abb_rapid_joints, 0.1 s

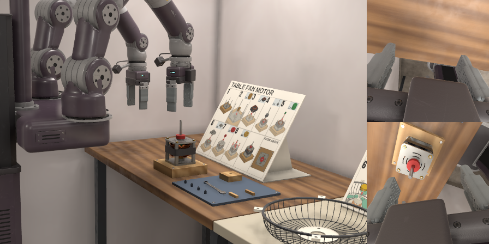R joints -23 13 26 93 0 48 81, 419 -37 217, 1 1 -100, -85 -53 -1, 94. L joints 16 13 32 95 0 40 -16, 422 291 173, 0 0 -100, 0 -100 0, 94. Torso joints 722. Base. Camera -441 -1586 493, 48 86 -18, 87 -49 2
T_ROB_R: MoveAbsJ [-22.9,12.8,25.5,93.4,0.1,47.6,80.8], vmax, fine, tool0;
T_ROB_R: g_MoveTo 94.0;
T_ROB_L: MoveAbsJ [15.8,12.7,32.0,94.7,0.3,40.4,-16.0], vmax, fine, tool0;
T_ROB_L: g_MoveTo 94.0;
Set_torso [721.6];
Set_base [0.0,0.0,0.0];

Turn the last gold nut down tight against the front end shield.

T_ROB_R: MoveAbsJ [-15.0,11.3,27.1,96.1,-0.2,45.1,51.9], vmax, fine, tool0;
T_ROB_R: g_MoveTo 93.7;
T_ROB_L: MoveAbsJ [15.8,12.7,32.0,94.7,0.3,40.4,-15.9], vmax, fine, tool0;
